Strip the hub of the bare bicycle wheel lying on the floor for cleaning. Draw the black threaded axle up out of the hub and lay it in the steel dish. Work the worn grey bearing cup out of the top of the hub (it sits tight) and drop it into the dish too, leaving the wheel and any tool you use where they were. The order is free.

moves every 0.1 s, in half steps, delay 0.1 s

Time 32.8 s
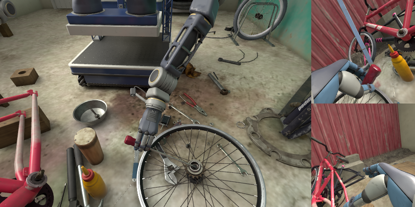C541 R339550397555541427425486436081t513490603i518589604m503590605r489590602e348459443 L485605319468589469505535594018t514480604i518449606m504450606r490453603e542515399

L493522504
L497502499499500498500
hold
hold
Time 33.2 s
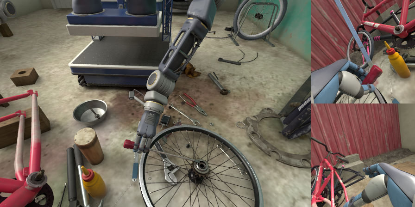C541 R339550397555541427425486436081t513490603i518589604m503590605r489590602e348459443 L484610319470590470506534594018t513480605i517449606m504450606r490453603e540517398

hold
hold
hold
hold
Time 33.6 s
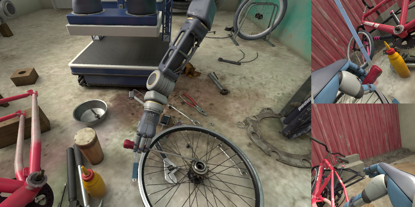C541 R339550397555541427425486436081t513490603i518589604m503590605r489590602e348458443 L484609319470590470506534594018t514480605i517449606m504450606r490454603e540517398

hold
hold
Lr500505498
hold
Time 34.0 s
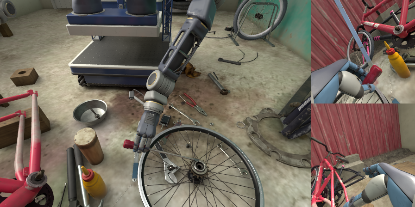C541 R339550397555541427425486436081t513490603i518589604m503590605r489590602e348458443 L484609319469590470506534594018t514480605i517449606m504450606r490454603e540517398

hold
hold
hold
hold
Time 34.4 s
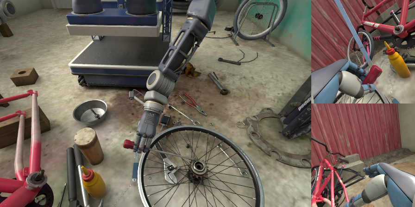C541 R339550397555541427425486436081t513490603i518589604m503590605r489590602e348458443 L484609319469590470506534594018t514480605i517449607m504450606r489454603e540517398

hold
L492492502
L481488503t501468487i499521490m500509495
L478484505t501471490i499519492m500508496r501504498
L481476503t500474491i499518493m500507496r501504499
